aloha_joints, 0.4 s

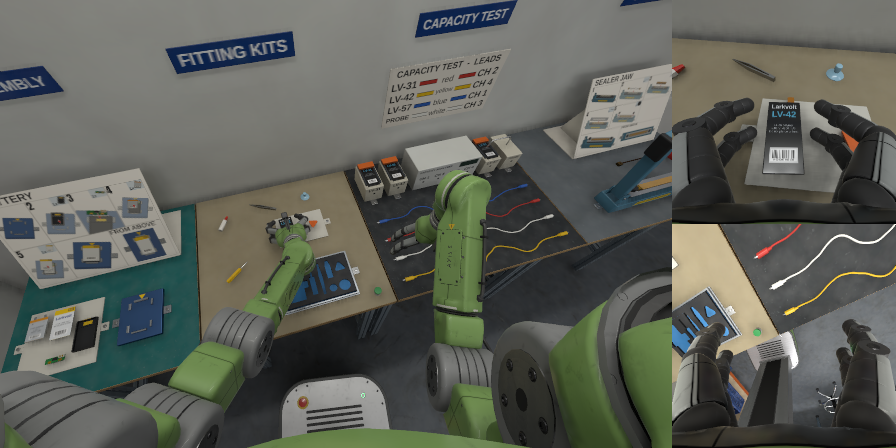R joints 13 -29 64 80 127 142 -143, 431 -268 206, 9 2 -100, -25 -97 -4, 126, tips 18 -74 147, 18 74 147, -18 74 147, -18 -74 147. L joints -21 4 36 22 98 35 -7, 656 106 38, 81 21 -54, 25 -97 0, 64, tips 18 40 141, 18 -40 141, -18 -40 141, -18 40 141. Torso joints 842. Base. Camera 103 -8 875, 54 -6 -84, -10 -99 0
[-0.369, 0.066, 0.622, 0.384, 1.710, 0.619, -0.131, 0.51, 0.018, 0.040, 0.141, 0.018, -0.040, 0.141, -0.018, -0.040, 0.141, -0.018, 0.040, 0.141, 0.224, -0.511, 1.111, 1.401, 2.215, 2.478, -2.494, 1.00, 0.018, -0.074, 0.147, 0.018, 0.074, 0.147, -0.018, 0.074, 0.147, -0.018, -0.074, 0.147, 0.842, 0.000, 0.000, 0.000]

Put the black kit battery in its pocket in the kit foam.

[-0.370, 0.079, 0.602, 0.383, 1.701, 0.617, -0.117, 0.51, 0.018, 0.040, 0.142, 0.018, -0.040, 0.141, -0.018, -0.040, 0.141, -0.018, 0.040, 0.141, 0.224, -0.511, 1.111, 1.401, 2.215, 2.478, -2.494, 1.00, 0.018, -0.074, 0.147, 0.018, 0.074, 0.147, -0.018, 0.074, 0.147, -0.018, -0.074, 0.147, 0.842, 0.000, 0.000, 0.000]
